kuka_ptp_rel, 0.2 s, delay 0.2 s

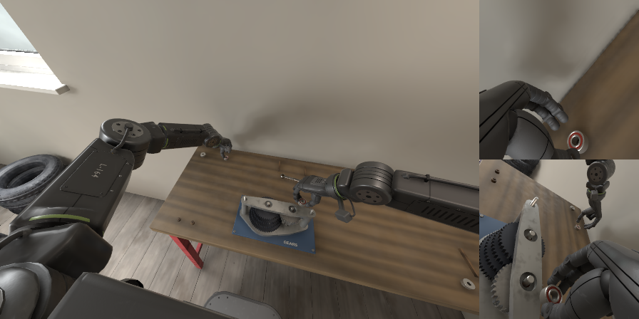R joints 92 57 -107 125 73 -41 14, 432 -109 967, 0 0 -100, 51 86 0, 17, tips 12 24 104, 20 53 106, 5 53 105, -8 35 47, -18 35 43. L joints 85 30 -120 59 82 -26 32, 683 221 857, 0 0 -100, -98 19 0, 30, tips 13 -18 104, 20 -61 105, 5 -61 105, -9 -34 55, -18 -33 50. Torso joints 754. Base. Camera 133 19 1425, 67 16 -72, 23 -97 0

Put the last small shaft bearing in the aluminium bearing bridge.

R: PTP_REL {A1 -0.09, A2 0.20, A3 0.02, A4 0.09, A5 0.00, A6 0.22, A7 -0.22}
R: GRIP(1.6)
L: PTP_REL {A1 0.02, A2 0.02, A3 -0.01, A4 0.04, A5 -0.04, A6 0.00, A7 0.05}
L: GRIP(30.3)
